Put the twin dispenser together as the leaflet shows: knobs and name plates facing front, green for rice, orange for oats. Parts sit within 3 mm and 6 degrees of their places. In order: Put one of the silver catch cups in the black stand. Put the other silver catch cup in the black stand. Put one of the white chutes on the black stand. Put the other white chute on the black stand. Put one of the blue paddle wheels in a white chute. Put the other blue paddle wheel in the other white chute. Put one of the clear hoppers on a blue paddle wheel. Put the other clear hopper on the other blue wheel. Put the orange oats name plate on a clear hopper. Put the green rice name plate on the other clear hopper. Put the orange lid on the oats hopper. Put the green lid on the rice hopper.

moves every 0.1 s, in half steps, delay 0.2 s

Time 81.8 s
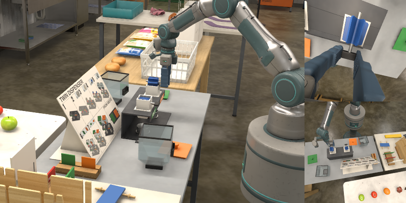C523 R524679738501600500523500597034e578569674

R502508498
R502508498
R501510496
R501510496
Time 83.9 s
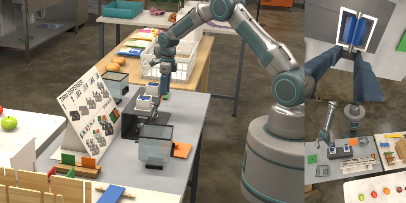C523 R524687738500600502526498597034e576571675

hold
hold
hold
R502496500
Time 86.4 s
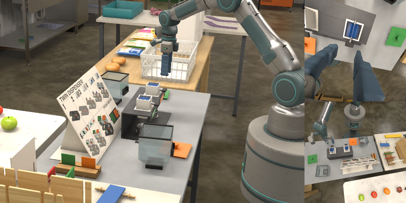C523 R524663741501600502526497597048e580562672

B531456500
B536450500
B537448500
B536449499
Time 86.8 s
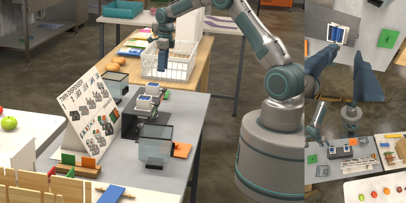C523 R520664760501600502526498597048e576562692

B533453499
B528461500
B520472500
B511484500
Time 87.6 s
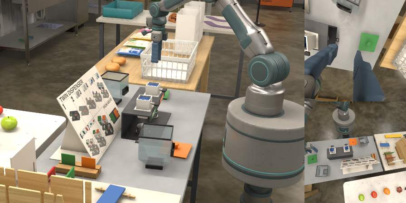C523 R514663787501600502526498597048e570561718

hold
hold
hold
R499492482500500500472
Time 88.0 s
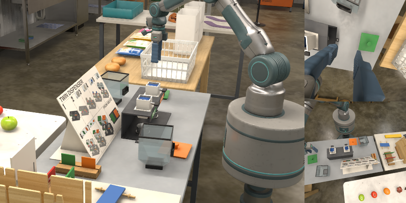C523 R514663788501600502526498597048e570562719

R498490464
R493496432500492500500
R491504408500484500500
R487512379500474500500
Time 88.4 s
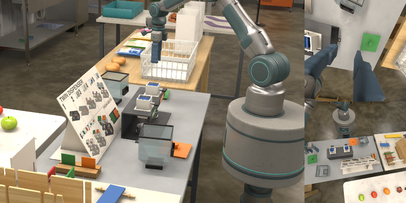C523 R513663782501600502525498597033e570559715

R486516363500468500500
R487516352498460500500
R486516354498454500500
R486514354498448500500
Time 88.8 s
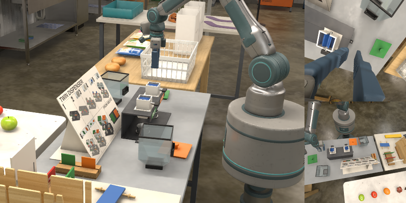C523 R510666756501600503503497600020e571550702

R486514351498444500500
R485510351496442501500
R485510350496440500500
R486508353497438501500
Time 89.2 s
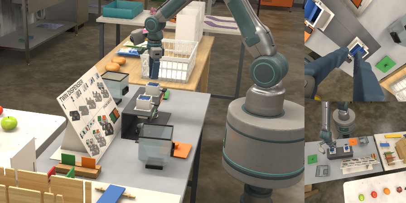C523 R507669727500600503466498594020e571544688

R486510351497438501500
R485506351497438500500
R483508352496440499500
R484506352496442498500
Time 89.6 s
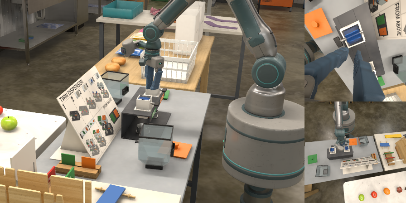C523 R503672694499600502426498568020e570541675

R485506352497444499500
R485506351497448499500
R485508353496452500500
R483510353496458499500
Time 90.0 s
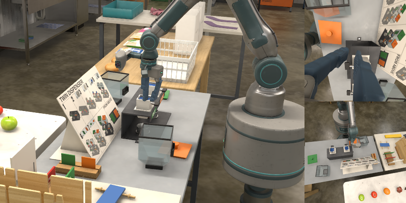C523 R501673668500600502408499539020e568541663

R484512357496464501500
R485516370498474500500
R486518389496484501500
R489522419496492500500
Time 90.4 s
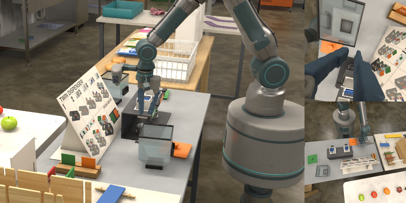C523 R497676640500600501401500515020e564544650

R493522446
R498514474
hold
hold
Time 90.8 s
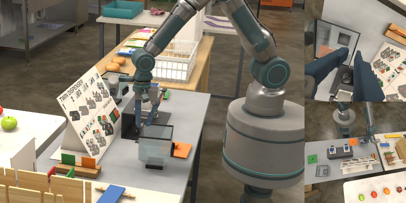C523 R496681628500600500401500511020e560548644

hold
hold
hold
hold
R502498504
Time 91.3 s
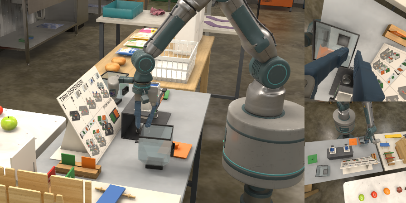C523 R496681627500600500401500512020e560547644

hold
R502496504
R502496502
hold
hold
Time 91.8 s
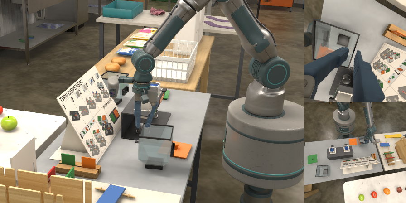C523 R495681628500600500401500512020e560547644

R502516504500502500500
R500534506502502498500
R501550506502502498500
R500550502
R508546501
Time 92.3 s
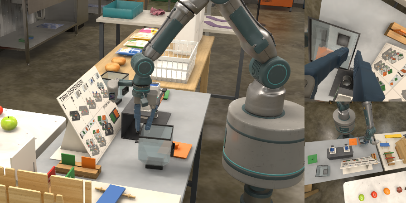C523 R495687629501600500401501513020e556551643

R514538500
R512524500
hold
hold
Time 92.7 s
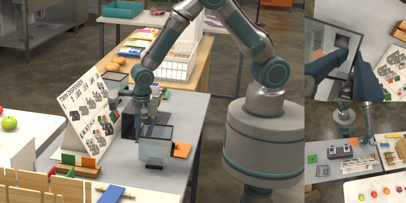C523 R497695628501600501401501513020e552554642

R502496502498500500481
hold
hold
hold
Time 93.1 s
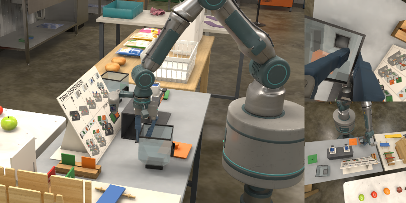C523 R497695629501600500401501513003e552554642

R502498500
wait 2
R502480502
R501462504
R497446519
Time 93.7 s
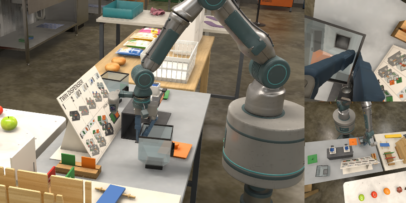C523 R497695628501600500401501513003e553554642

R488440540
R479426565
R477414583
R479406595502500500500
